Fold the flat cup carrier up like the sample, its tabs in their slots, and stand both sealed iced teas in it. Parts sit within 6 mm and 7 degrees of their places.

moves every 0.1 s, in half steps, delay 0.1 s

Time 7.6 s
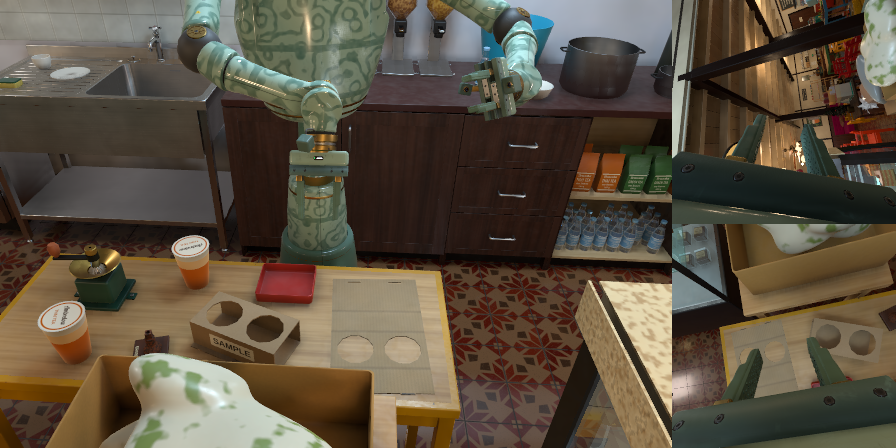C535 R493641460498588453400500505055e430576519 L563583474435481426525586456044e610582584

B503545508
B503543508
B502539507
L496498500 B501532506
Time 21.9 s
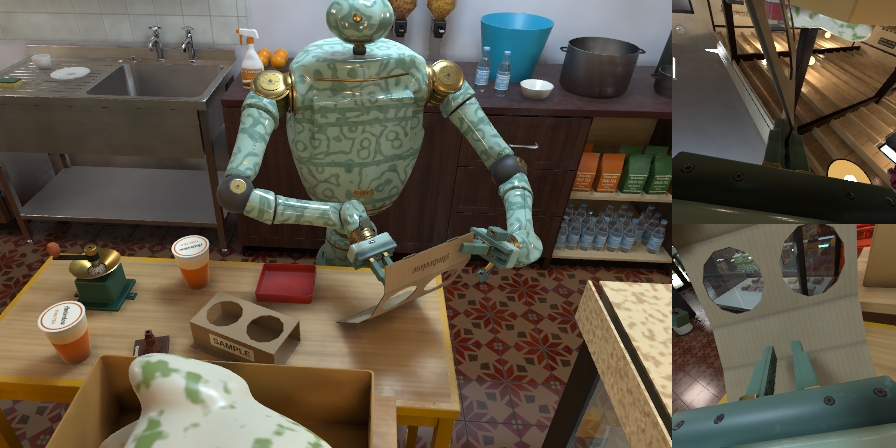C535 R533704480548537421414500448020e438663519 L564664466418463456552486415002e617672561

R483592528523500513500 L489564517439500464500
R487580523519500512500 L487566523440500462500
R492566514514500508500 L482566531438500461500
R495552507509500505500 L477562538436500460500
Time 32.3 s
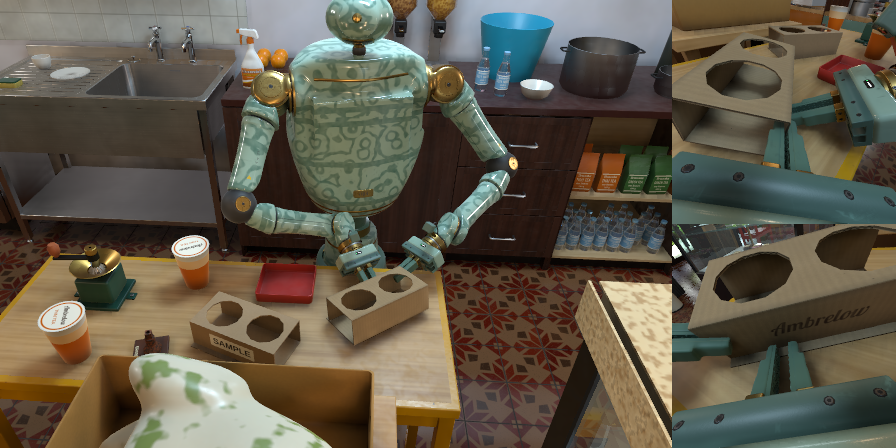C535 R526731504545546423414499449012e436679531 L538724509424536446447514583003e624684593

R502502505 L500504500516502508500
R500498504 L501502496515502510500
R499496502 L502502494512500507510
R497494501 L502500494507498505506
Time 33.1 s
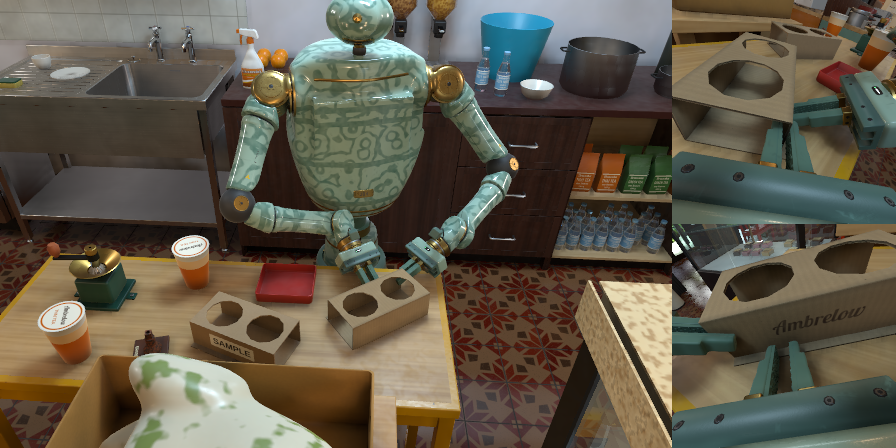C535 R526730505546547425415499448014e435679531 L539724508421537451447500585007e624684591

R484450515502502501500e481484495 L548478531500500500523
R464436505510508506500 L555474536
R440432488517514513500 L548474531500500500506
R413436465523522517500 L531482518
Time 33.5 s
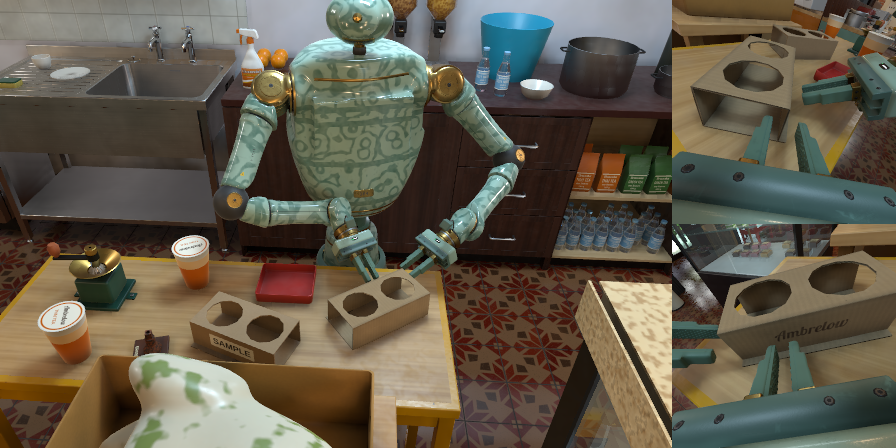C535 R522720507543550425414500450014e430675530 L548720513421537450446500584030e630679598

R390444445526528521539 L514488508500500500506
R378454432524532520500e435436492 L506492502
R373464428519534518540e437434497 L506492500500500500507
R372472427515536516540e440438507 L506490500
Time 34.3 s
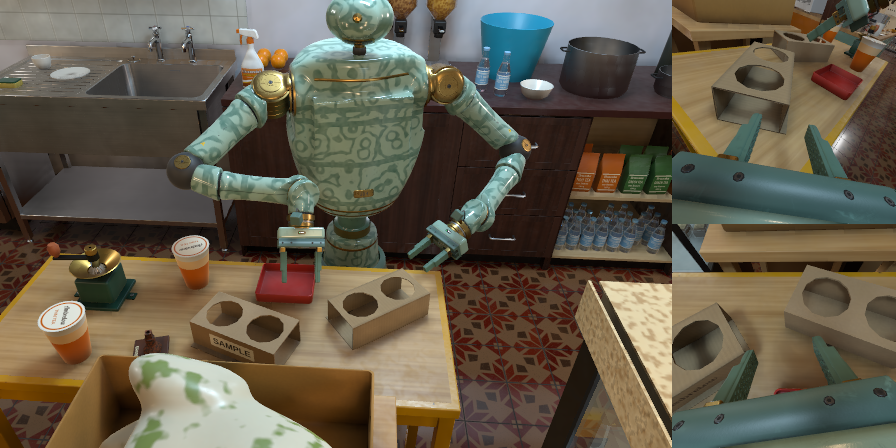C535 R475704483499574433401488489075e405653531 L554716516421536450446500584055e635675602

R363494439500536506500 L506492502500500500507
R363496443498536506500 L506492502500500500500
R362496447496536505500 L506492502500500500506
R360496451492536503500 L506490500
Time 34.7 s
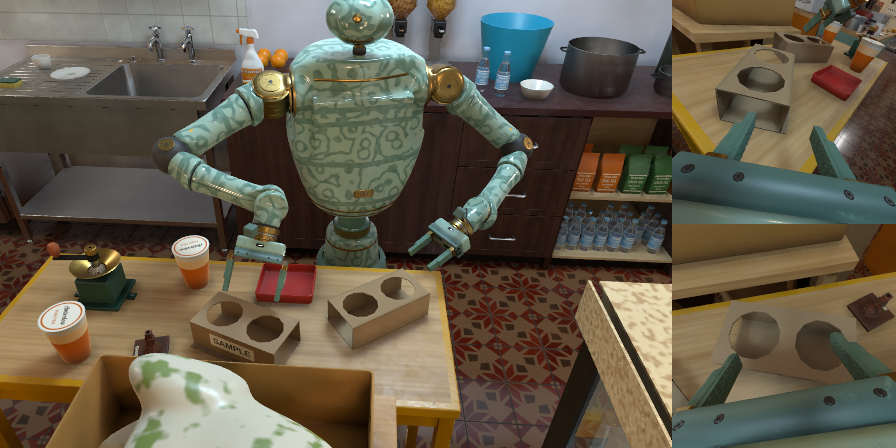C535 R446703470478574436402484514110e396646538 L555714516421537450446500584068e636673602

R358496456490536503500 L506492502500500500506
R358494463489536502500 L506492502
R358492469487536501500 L506492502500500500506
R355490477487536501500e484480520 L506492502
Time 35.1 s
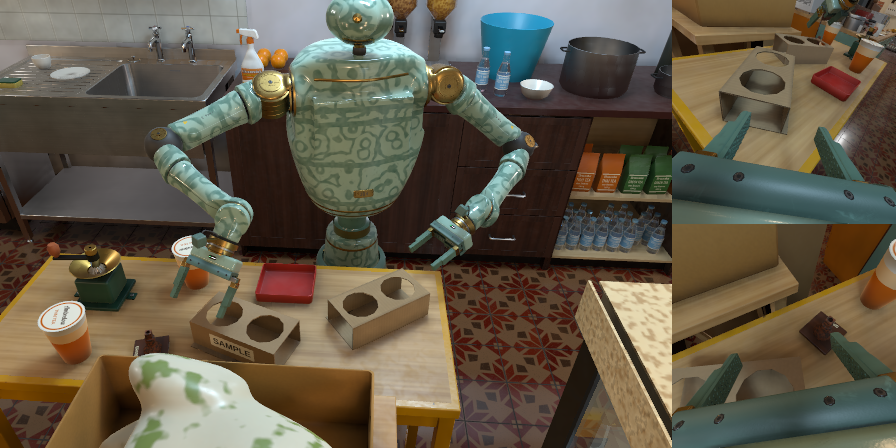C535 R417702460461570440410484540110e391642543 L556712516422537450446500584080e637672602

R355490483485534501500 L506492502500500500507
R355486492483534500500 L504490501
R356488501483536500500 L504490501500500500506
R360486508483534500500 L506492500
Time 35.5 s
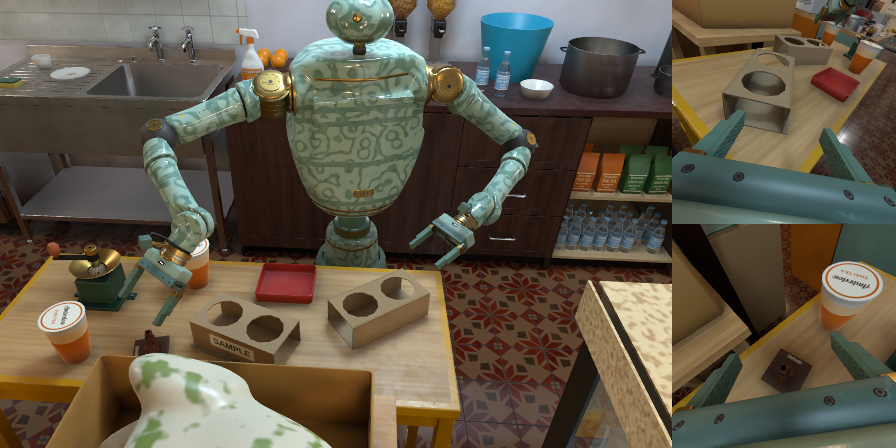C535 R387700456446564445423490563110e387639548 L557710517422537450446500584093e638670603

R371490517483532500500 L506494500
R403492519487524499500 L504494501
R441494514492514499500
R474498507496506500500 L502498501
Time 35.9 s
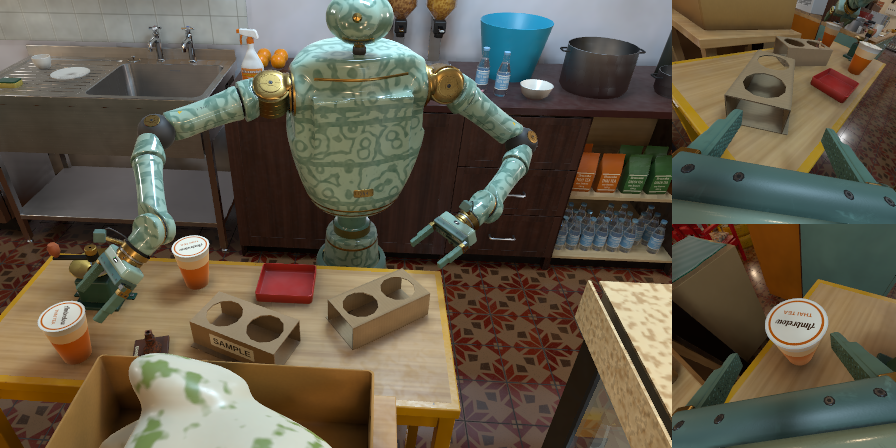C535 R360698459435559451439498579110e385637551 L558709517422537450446500584099e639669603

hold
R500500500
hold
R500500500
R491506496
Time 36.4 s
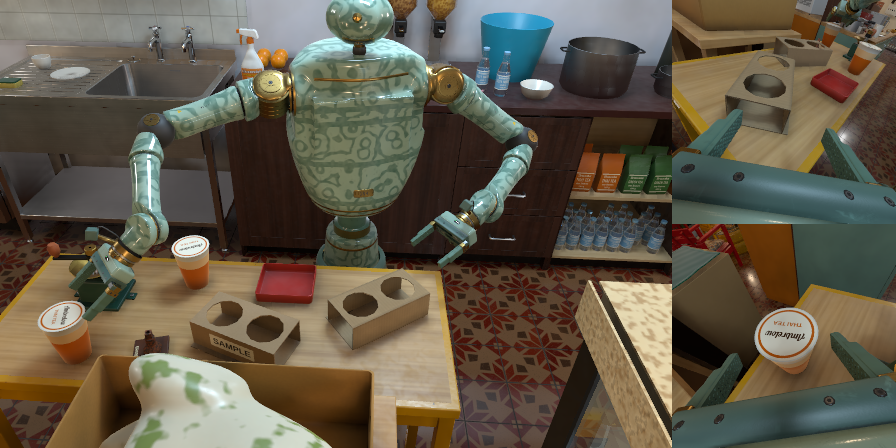C535 R357697460434558452441500581110e385637552 L558709517422537450446500584099e639669603

R478516490
R463528479
R453536471
R453536471
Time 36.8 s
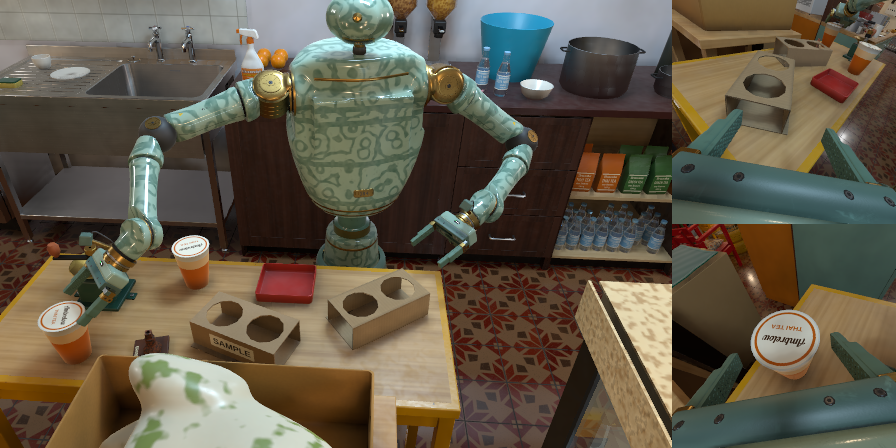C535 R353701457434558452441500581110e387639549 L558709517422537450446500584099e639669603

R461532474
R475522482
R485512490
hold
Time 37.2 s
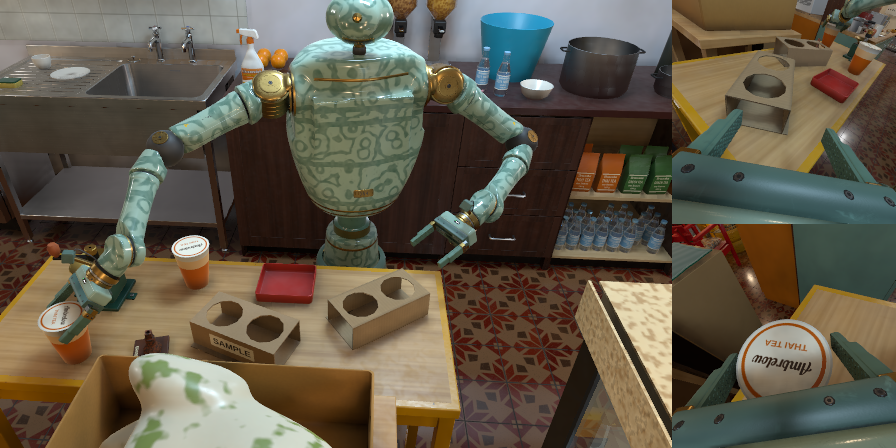C535 R344708452434558452441500581110e392645543 L558709517422537450446500584099e639669603

hold
hold
R500500500500500500479
hold
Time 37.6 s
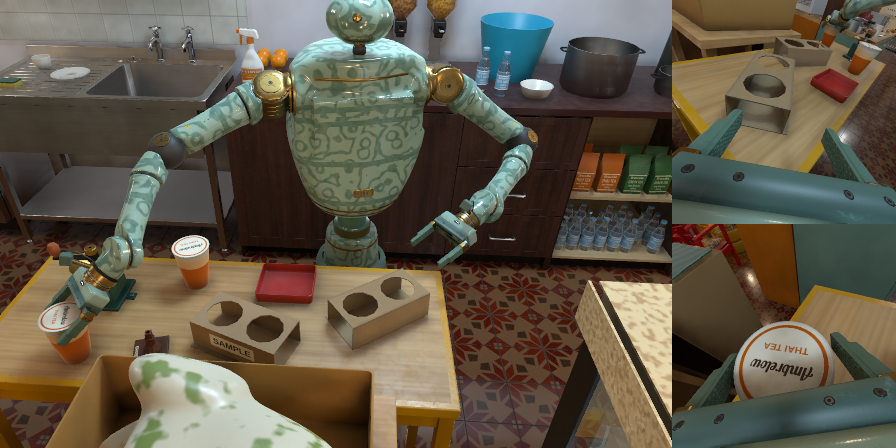C535 R344708451434558452441500581110e393646542 L558709517422537450446500584099e639669603

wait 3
R500498500500500500494
hold
hold
R504490501500498500500
R510478502500496500500
R520458503498490499500
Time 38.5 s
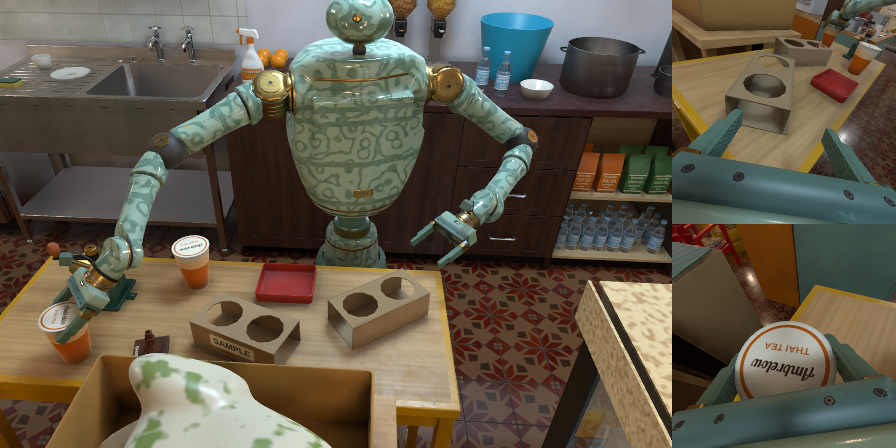C535 R344708451434558452440499580093e393645542 L558709517422537450446500584099e639669603

R536442505498486499500
R560428510500482500500
R585426513500480500500
R603432516500478500500
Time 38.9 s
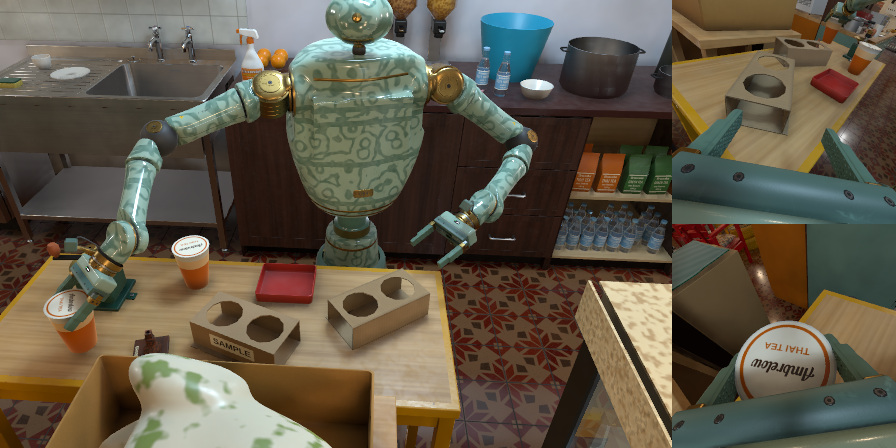C535 R351698452439558446433500575093e387639549 L558709517422537450446500584099e639669603

R616440516498476499500
R624456517498474499500
R630472520500472500500
R635486522500468500500
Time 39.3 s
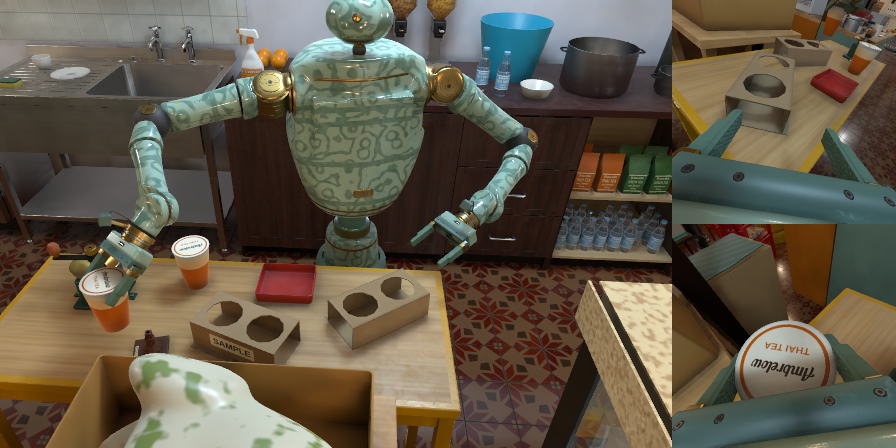C535 R374686456449557436422500562093e382632557 L558709517422537450446500584099e639669603

R637492522500466500500
R639498523500464500500
R640498521501464498500
R641498522501466498500e509508478
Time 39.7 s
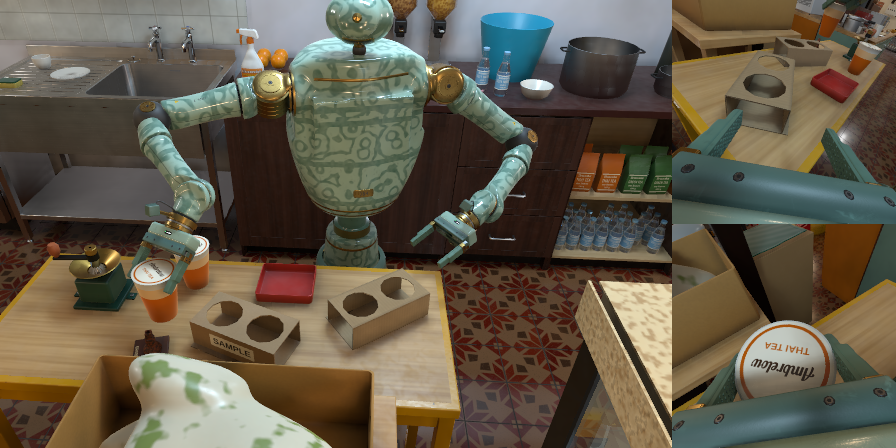C535 R402685461465557426410499543093e382632558 L558709517422537450446500584099e639669603

R641498524500466500500
R641496524498464499500
R640498526501464498500
R640498526501466498500
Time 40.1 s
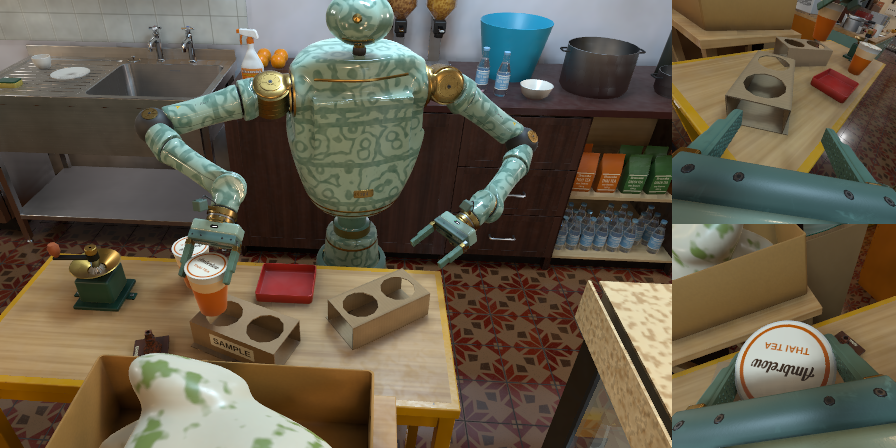C535 R430685465484558420402499519093e384635553 L558709517422537450446500584099e639669603

R640498526500466500500
R640498526498464499500
R639496528499464497500
R637496529500466500500e552528443
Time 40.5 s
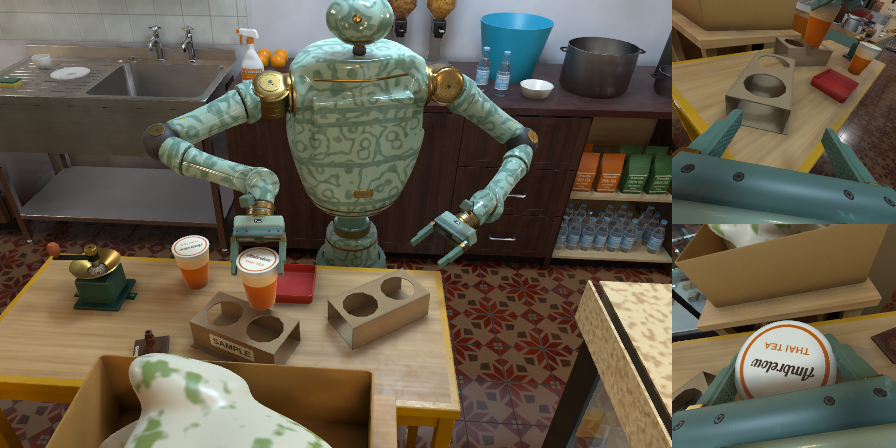C535 R459685470504558418400500495093e391642543 L558709517422537450446500584099e639669603

R637496529500466500500
R637498529500466500500
R636500531501464498500
R636496531501464498500
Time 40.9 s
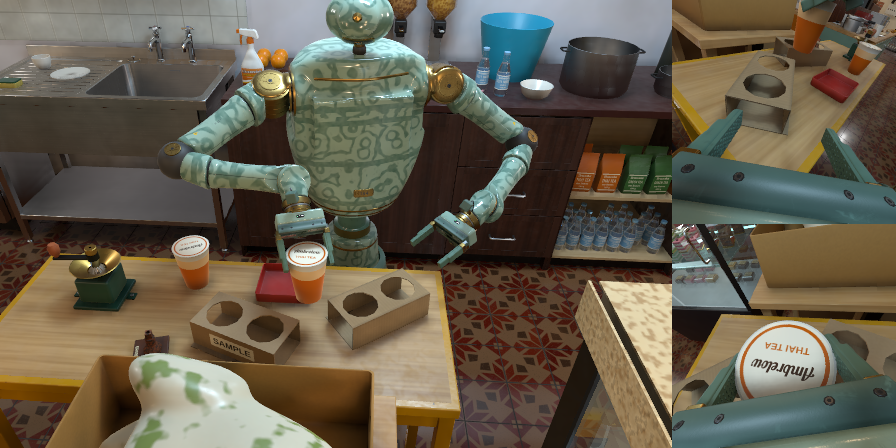C535 R488685476524557422404499471093e403648531 L558709517422537450446500584099e639669603

R636496531500466500500
R636498531500466500500
R633498532501468498500
R623502530501472498500e589508463
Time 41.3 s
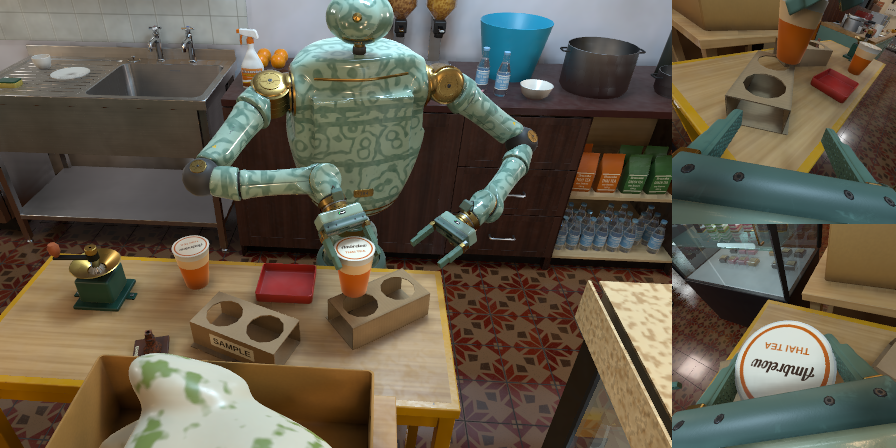C535 R516685482542558430415499448093e420653521 L558709517422537450446500584099e639669603

R610504527500478500500e584506470
R581506518500484500500e565506482
R551504513e541504492
R521500506
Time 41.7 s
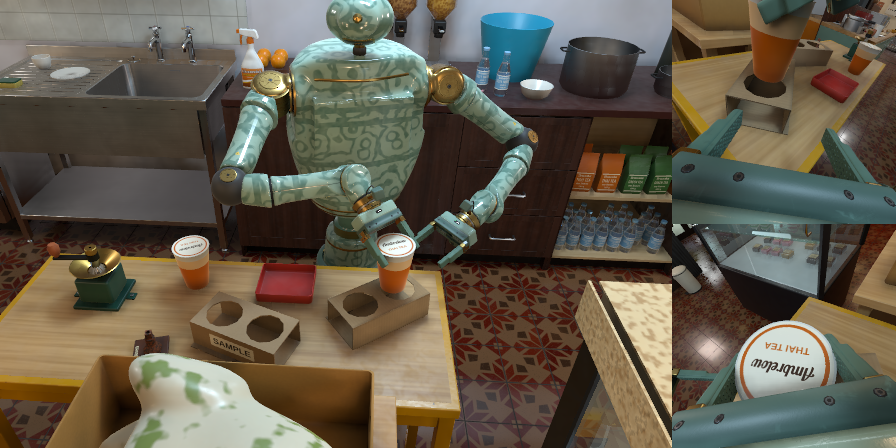C535 R539686487553558438424500435093e438655514 L559709517422537450446500584099e639669603

hold
R497498501500498500500
hold
hold
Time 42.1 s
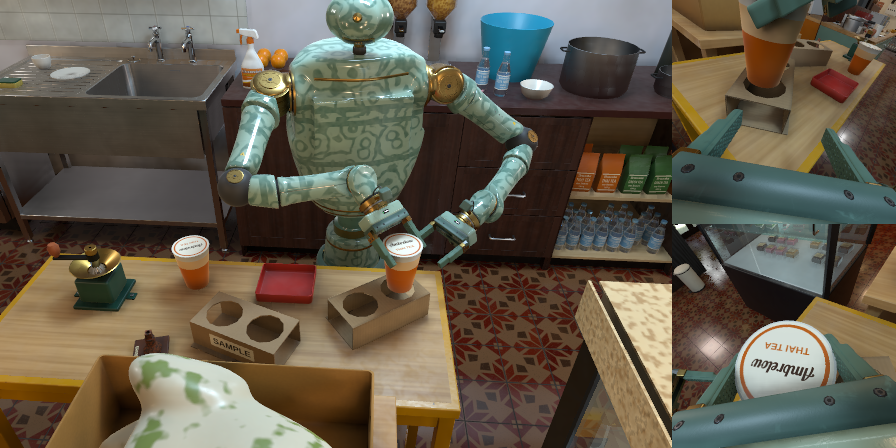C535 R542687488554558439425500434093e440656514 L558709517422537450446500584099e639669603

hold
hold
R499508502
R499522502
R497542503
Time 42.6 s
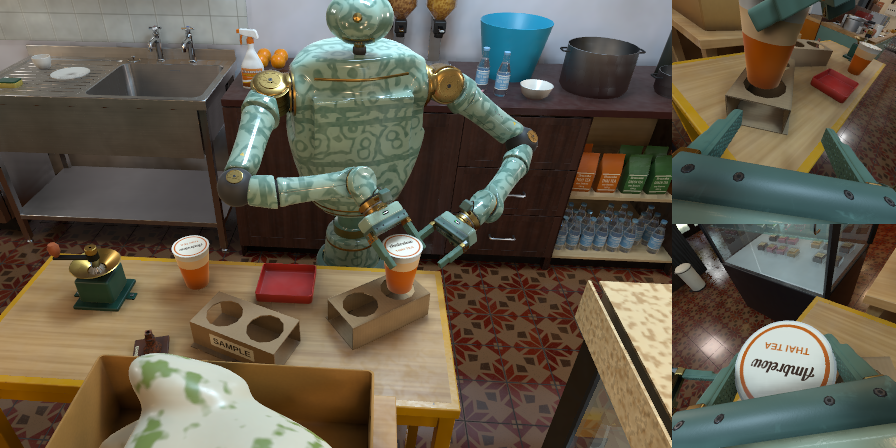C535 R542688488554558439425500433093e440656514 L558709517422537450446500584099e639669603

R497558503
R497562503
R499558504
R499546504
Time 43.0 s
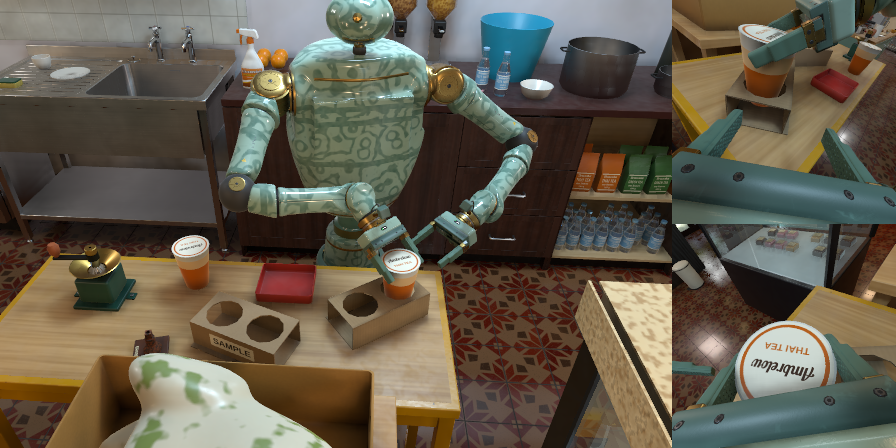C535 R542700488554558439425500433093e440661517 L558709517422537450446500584099e639669603

R499532504
R499520504
R499512502500500500515
R500506500
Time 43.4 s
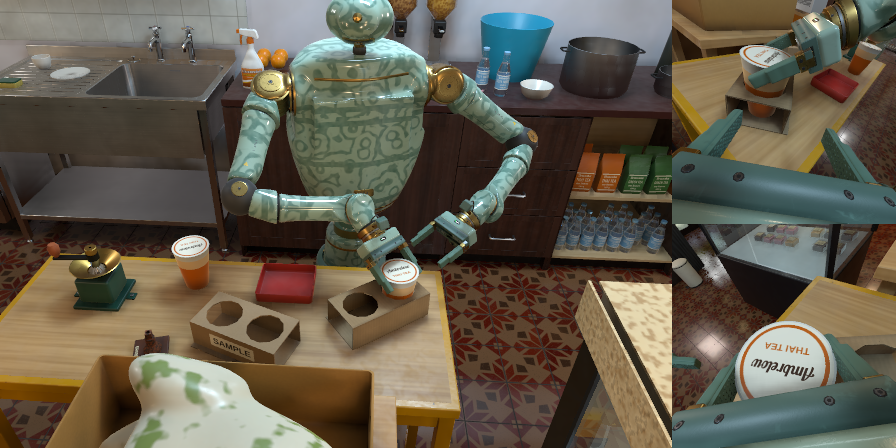C535 R542707488554557439425500433093e440665519 L558709517422537450446500584099e639669603

hold
hold
hold
L500498500
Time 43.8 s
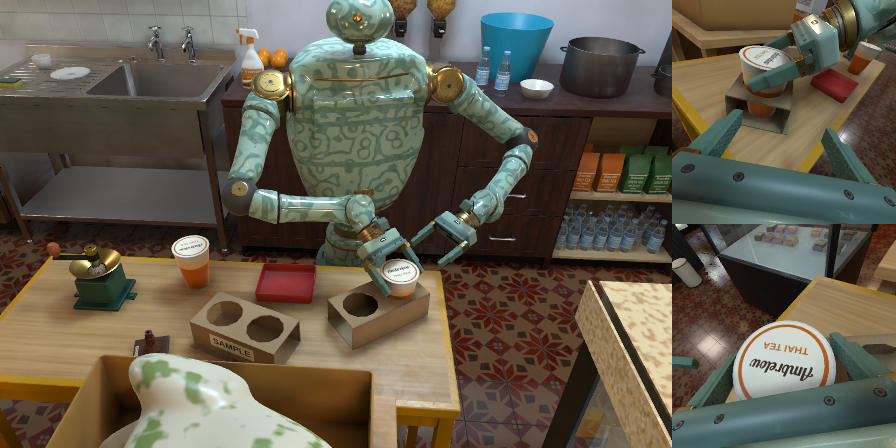C535 R542708488554557439425500433108e440665519 L558709517422537450446500584099e639669603

hold
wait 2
R492490510
R481476521
R467458535
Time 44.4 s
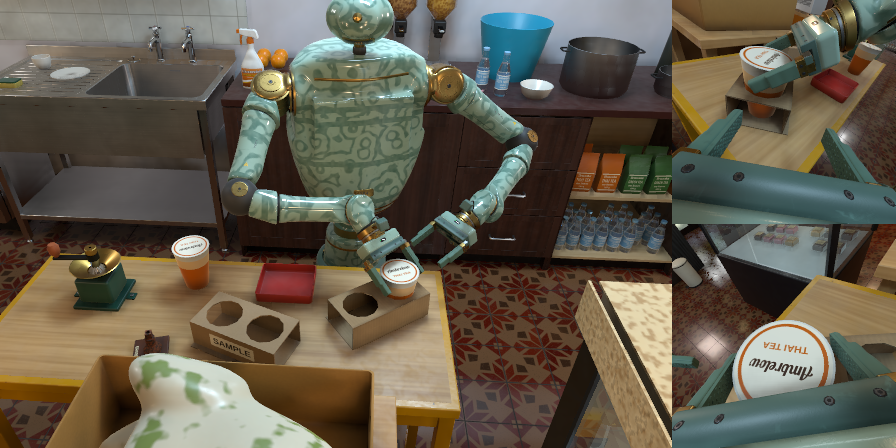C535 R541707488554558439425500433108e440665519 L559709517422537450446500584099e639669603

R459444544499502497500
R459428540497506490500
R465414523491512479500
R478392490482522459500
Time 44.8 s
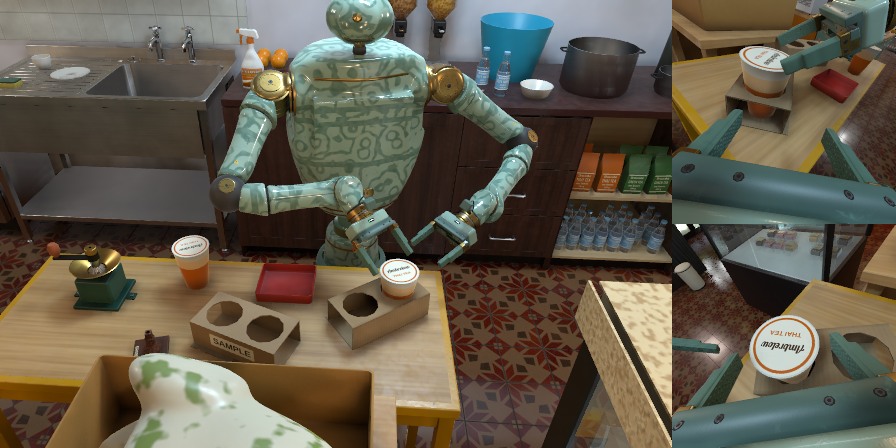C535 R534696496555555438424502435108e432664521 L558709517422537450446500584099e639669603

R485372460474530439500
R481358448469534424500
R469350452466532414500e489534528
R451348466463526411500e487530529
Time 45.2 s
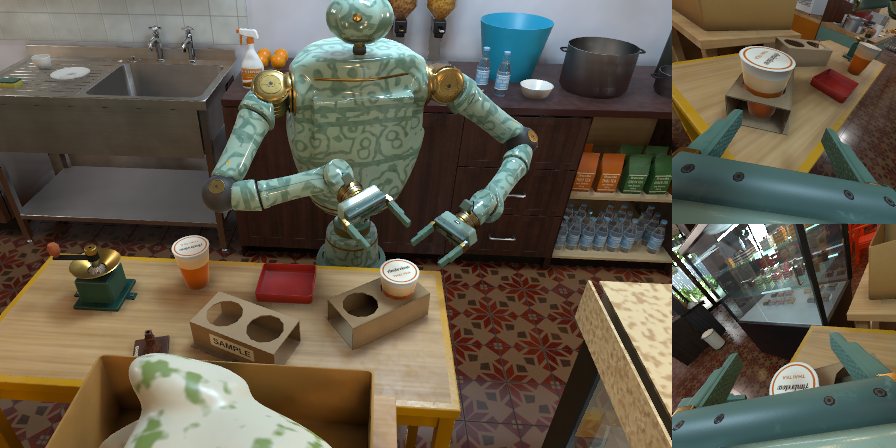C535 R529671491557522421418523448108e427668525 L558709517422537450446500584099e639669603

R434350481459520411500e484528530
R420358502454514414500e478524534
R409368521450506419500e474518533
R397386544445498425500e460508536
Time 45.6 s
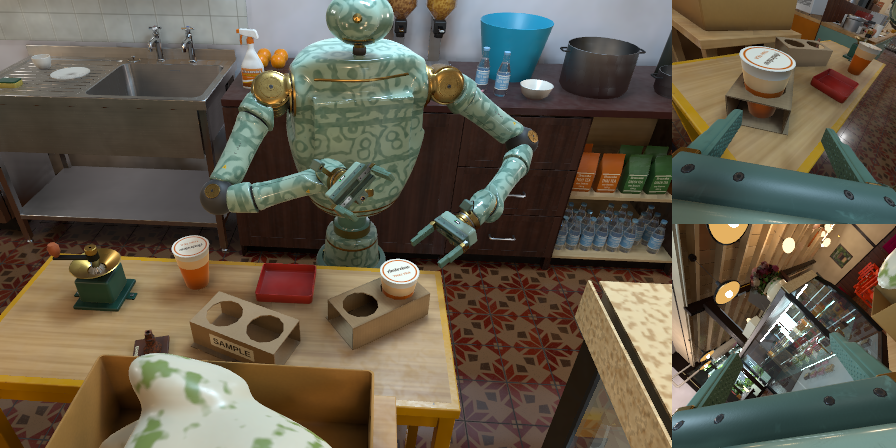C535 R517641486541468415436557448108e423673531 L558709517422537450446500584099e639669603

R395406567440488434500e450500536
R400434594433478451500e436484540
R413468615433470468500e424472542
R439510626441460492500e420458546
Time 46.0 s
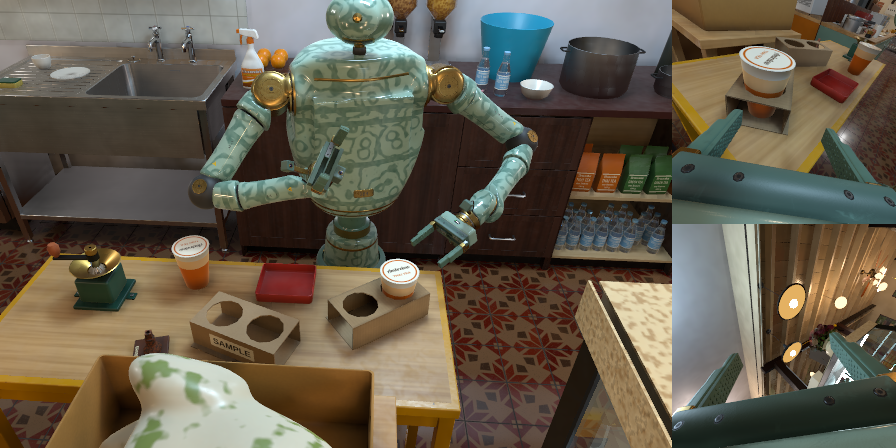C535 R496622499521423440468553421108e412672539 L558709517422537450446500584099e639669603

R467546626450456513500e426452547
R493582613467458530500e439454541
R514610593484462543500
R525632563503470553500
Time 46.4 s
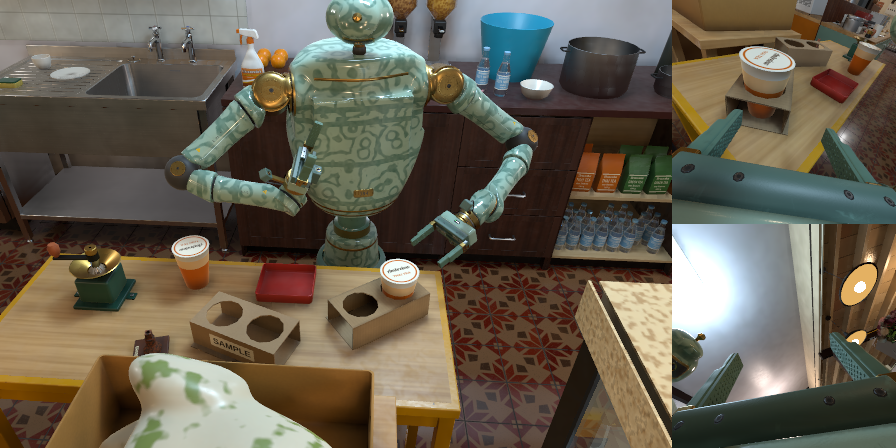C535 R487629524538410477493522403108e397663549 L558709517422537450446500584099e639669603

R525644535518482558500
R507648509531498559500
R483646489535510559500
R454636476538518557500
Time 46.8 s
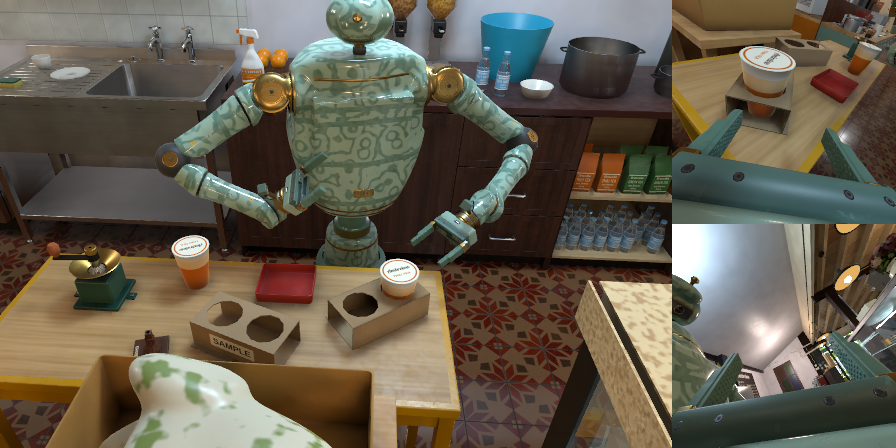C535 R491658532571434475495531405108e390658556 L558709517422537450446500584099e639669603

R428622470536524557500
R400594477531528555500
R379566486524528554500
R364542493519528552500
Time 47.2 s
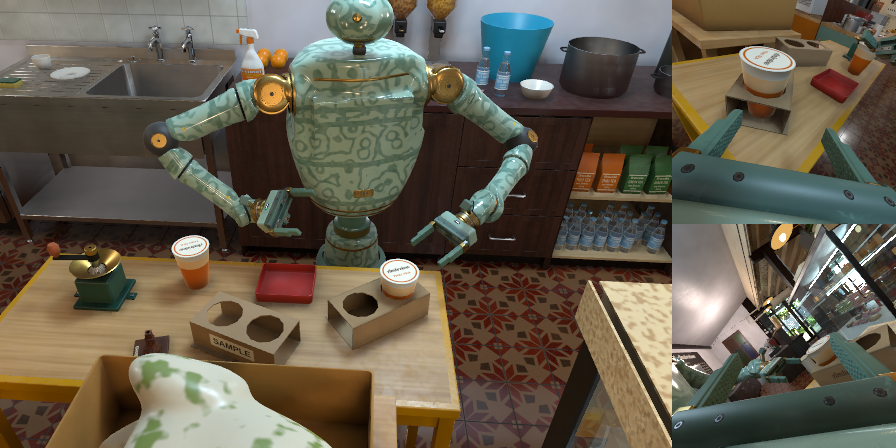C535 R477683527583475450465546419108e382645564 L558709517422537450446500584099e639669603

R358530497517526551500
R353524497516526553500e494376549
R353522499514526553500
R350520500514526553500
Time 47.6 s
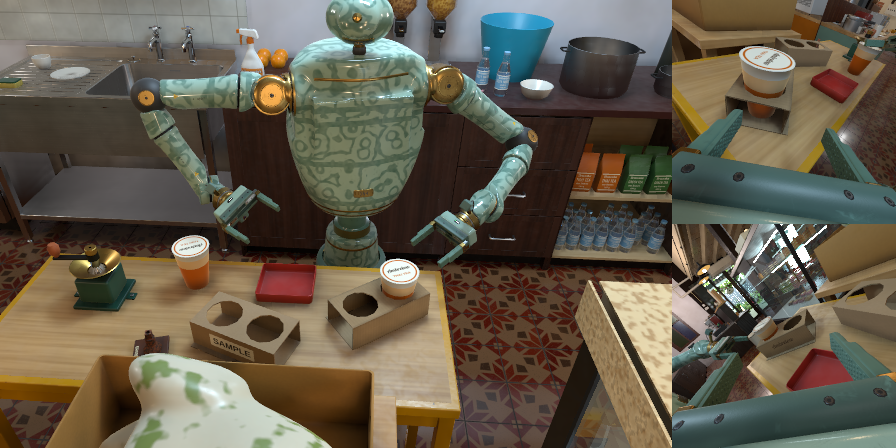C535 R448691525574514434435537434108e378618574 L558709517422537450446500584099e639669603

R349520502515526551500
R352520501515526551500
R361518500514524548500
R392512502512518537500
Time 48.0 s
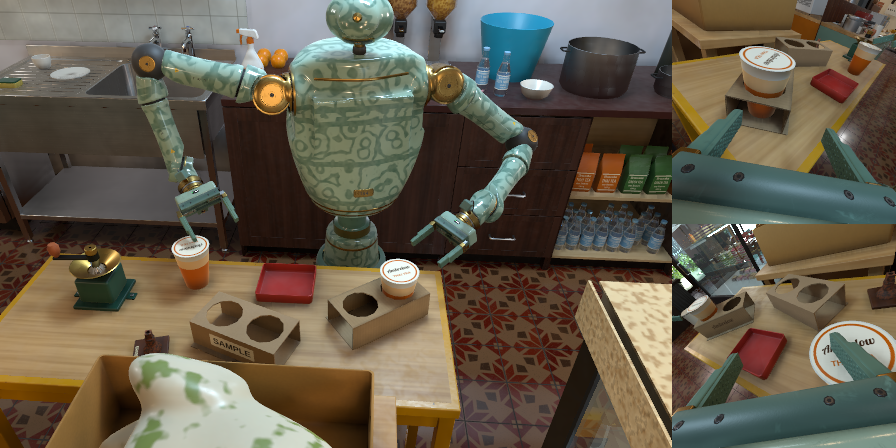C535 R417695526550545426414515451108e381600580 L558709517422537450446500584099e639669603

R431508501508512524500
R466504500
hold
R501500498500502500500
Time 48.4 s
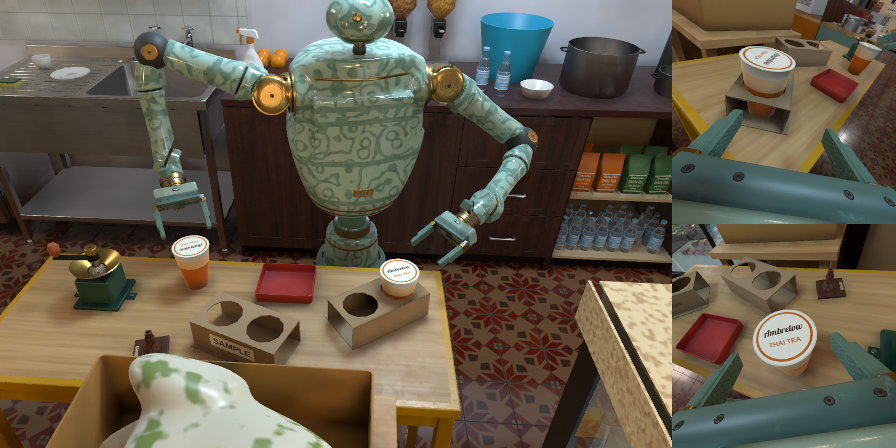C535 R401697526533558425408500460108e383595581 L558709517422537450446500584099e639669603

R503500499
hold
R503500499
R505508491
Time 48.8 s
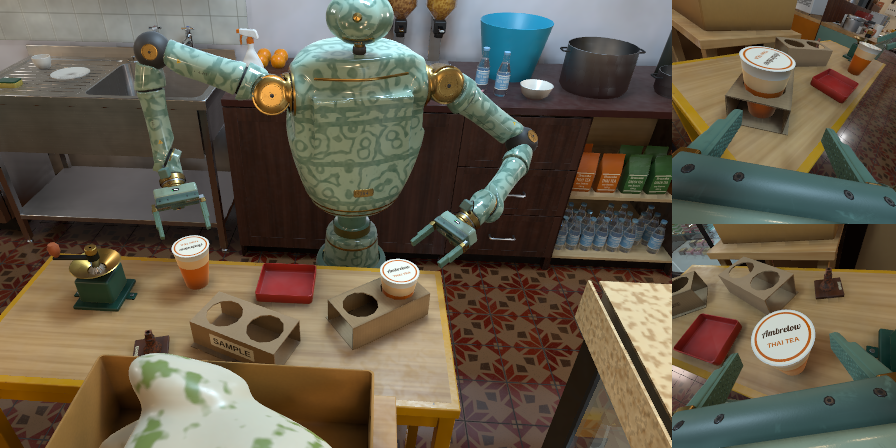C535 R401698526532558425408500461108e383595582 L558709517422537450446500584099e639669603

R510516480
R517528466
R522536455
R522538453
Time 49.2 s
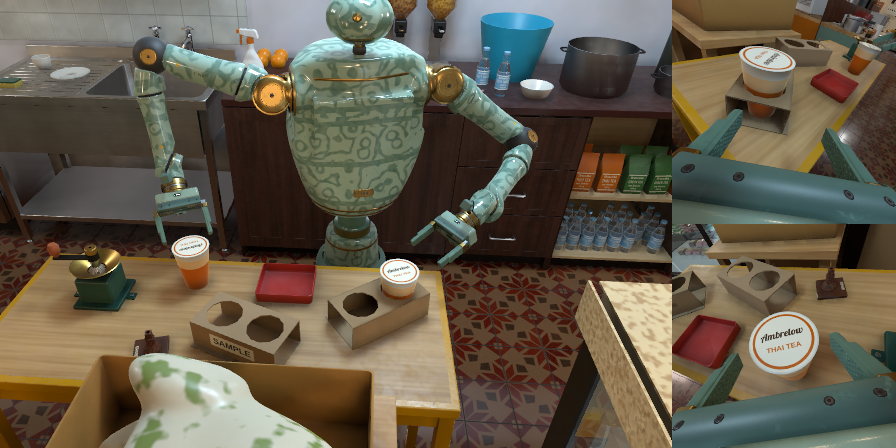C535 R403701522532558425408500461108e381599580 L558709517422537450446500584099e639669603

R518532458
R513520473
R508512484
hold
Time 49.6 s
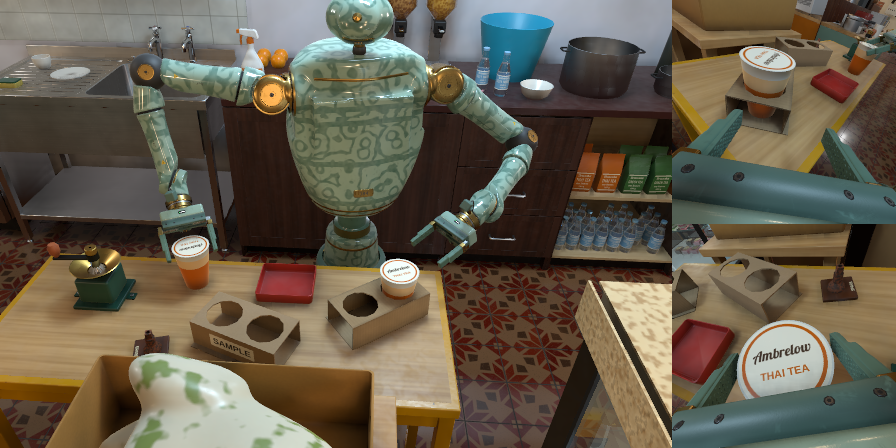C535 R407707513533558425408500460108e379608577 L558709517422537450446500584099e639669603

hold
hold
R500498500500500500480
hold
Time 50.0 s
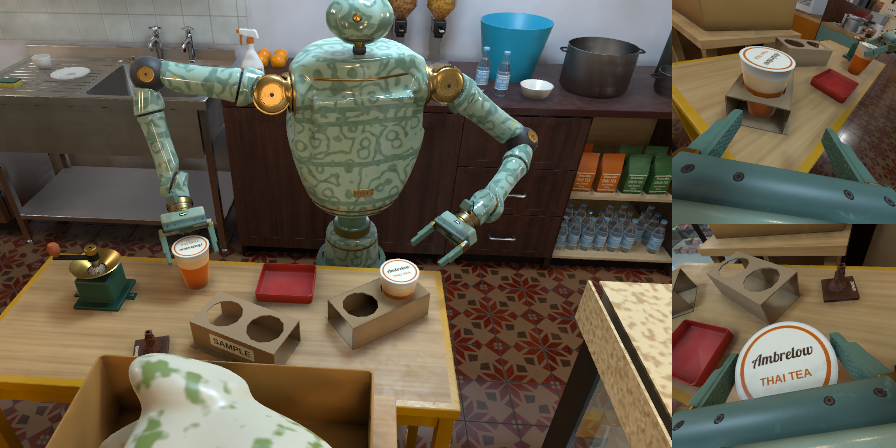C535 R407708513532558425408500460108e379609576 L558709517422537450446500584099e639669603

R500500500
hold
hold
R500500500500500500494
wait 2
R504492500500498500500
R514480497500496500500
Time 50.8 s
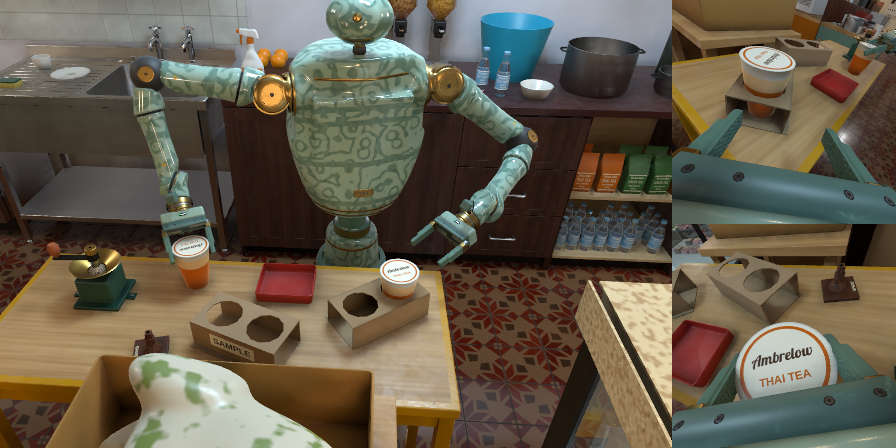C535 R407708513532558425408500460093e379608576 L558709517422537450446500584099e639669603

R530462490497492501500
R546448486497488501500
R571442478500480500500
R593444469501474498500
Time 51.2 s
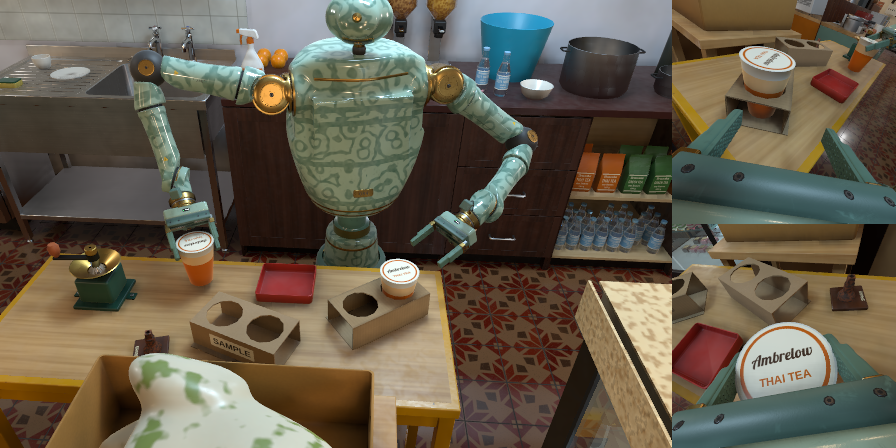C535 R413702511536558427410500456093e380604578 L558709517422537450446500584099e639669603

R612450464498468499500
R623454459498464499500
R627456459498464499500
R629458459500464500500
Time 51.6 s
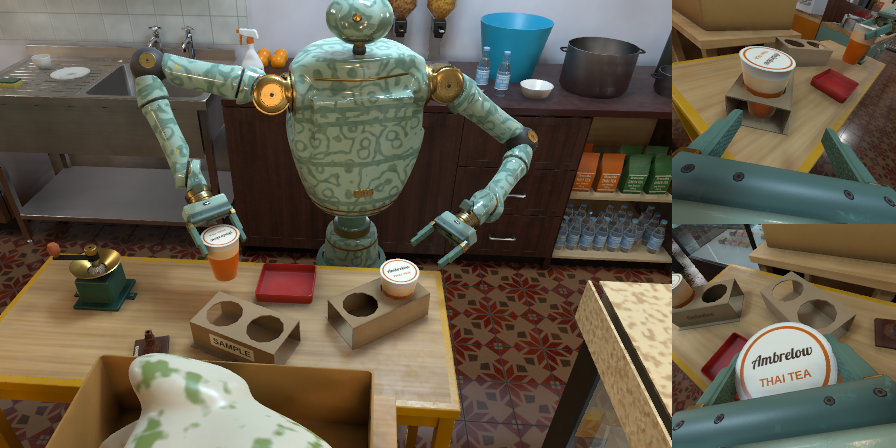C535 R434692504551558436422500437093e380604576 L558709517422537450446500584099e639669603

R631466460501462498500
R633474461499460497500
R633484461499460497500
R631492460499460497500
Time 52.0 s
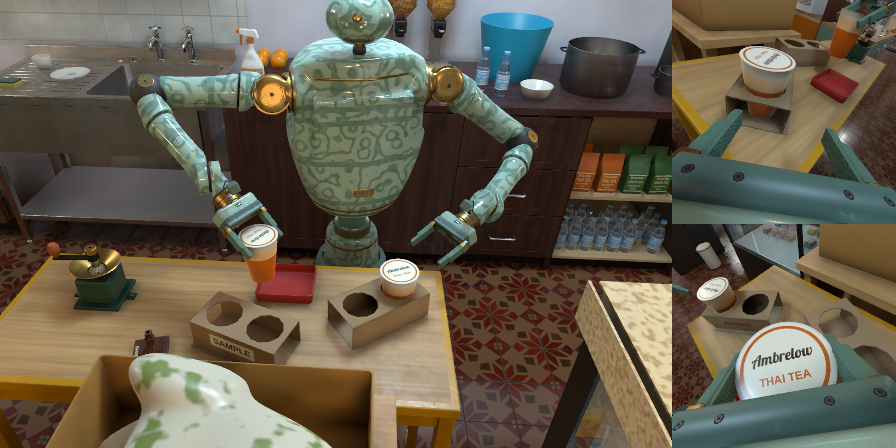C535 R461686495567558453442500418093e379621567 L558709517422537450446500584099e639669603

R631496460499460497500
R633496461500460500500
R632496463500460500500
R630498462500460500500
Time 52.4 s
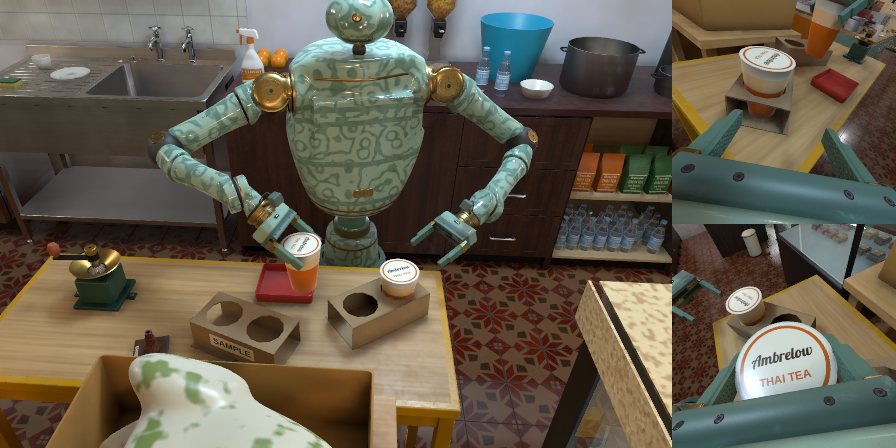C535 R488685487578558475469500405093e391652549 L558709517422537450446500584099e639669603

R621502465501466498500
R608506469500474500500
R577508478498484499500
R546504486498492499500
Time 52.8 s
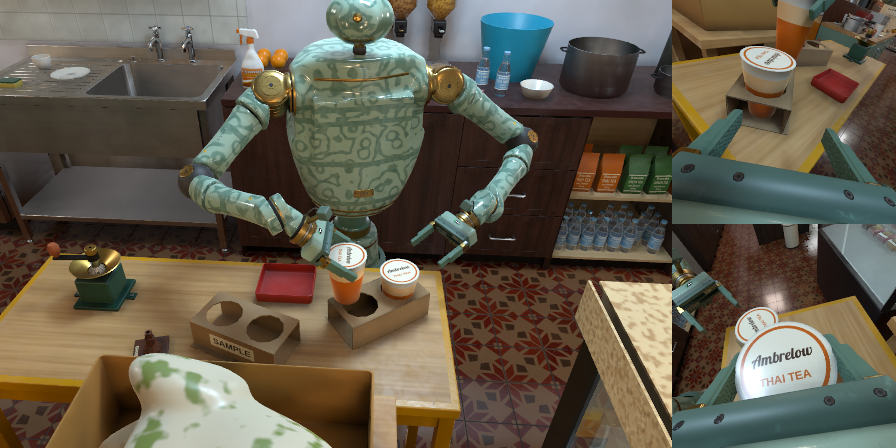C535 R514686479582558495494500400093e414662529 L559709517422537450446500584099e639669603

R517502494
R503500499500500500500
hold
hold
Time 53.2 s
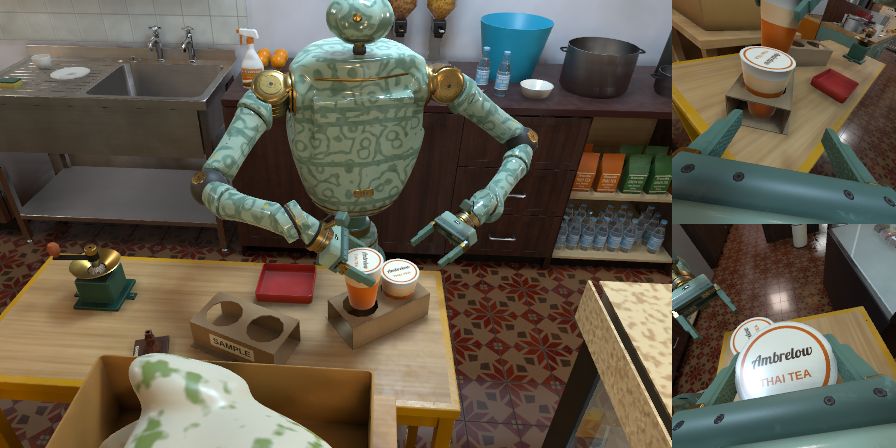C535 R520687477582557498498499400093e420663525 L558709517422537450446500584099e639669603

hold
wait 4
R497508501
R497522503
R497542503
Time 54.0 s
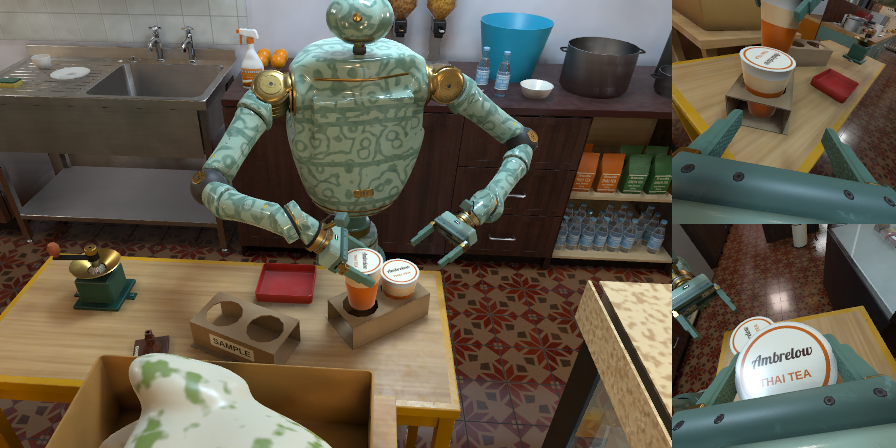C535 R520687477582558498498500400093e420663526 L558709517422537450446500584099e639669603

R497558503
R499564502
R499558502
R499546502
